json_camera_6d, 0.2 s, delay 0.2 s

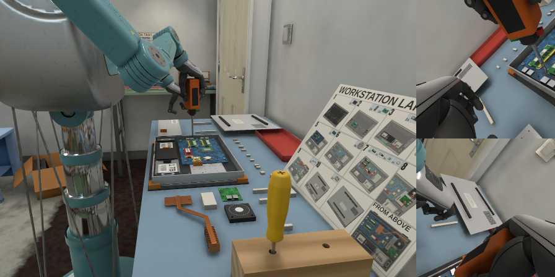R -58 -151 1023, 1 95 31, 78 -20 59, 36, tips 17 20 124, 21 71 125, 5 70 125. L -107 -99 1176, 0 96 30, -100 2 -7, 28, tips 16 -17 107, 16 -77 107, 6 -44 74. Base. Camera 348, 0 -95 -30
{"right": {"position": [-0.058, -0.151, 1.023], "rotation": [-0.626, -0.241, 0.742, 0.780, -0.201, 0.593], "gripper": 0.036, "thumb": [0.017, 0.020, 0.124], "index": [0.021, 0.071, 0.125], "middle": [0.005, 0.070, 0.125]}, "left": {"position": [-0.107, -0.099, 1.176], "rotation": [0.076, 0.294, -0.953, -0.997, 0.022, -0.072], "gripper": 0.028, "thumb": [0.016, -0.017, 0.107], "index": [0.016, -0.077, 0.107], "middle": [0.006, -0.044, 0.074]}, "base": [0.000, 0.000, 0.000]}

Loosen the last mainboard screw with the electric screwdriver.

{"right": {"position": [0.011, -0.157, 1.034], "rotation": [-0.608, -0.240, 0.757, 0.794, -0.202, 0.574], "gripper": 0.021, "thumb": [0.017, 0.049, 0.116], "index": [0.019, 0.051, 0.119], "middle": [0.005, 0.061, 0.122]}, "left": {"position": [-0.108, -0.099, 1.176], "rotation": [0.076, 0.294, -0.953, -0.997, 0.022, -0.072], "gripper": 0.028, "thumb": [0.016, -0.017, 0.107], "index": [0.016, -0.076, 0.108], "middle": [0.006, -0.044, 0.074]}, "base": [0.000, 0.000, 0.000]}
